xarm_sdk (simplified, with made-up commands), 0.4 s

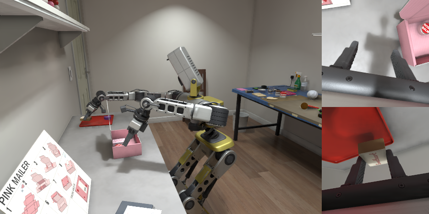R 680 -476 863, 54 -30 -79, 49 87 0, 42. L 535 235 960, 42 -26 -87, -53 -85 0, 66. Base. Camera 728 1129 1390, -36 -89 -29, -93 38 -2
right.set_servo_cartesian([680.0, -475.7, 863.4, 180.0, 38.1, 150.4])
right.set_gripper_position(321)
left.set_servo_cartesian([534.9, 235.0, 960.3, 179.9, -29.8, -31.8])
left.set_gripper_position(513)
base.move(0.0, 0.0, 0.0)

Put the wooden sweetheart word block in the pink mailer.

right.set_servo_cartesian([668.6, -460.6, 866.4, 180.3, 37.4, 151.0])
right.set_gripper_position(301)
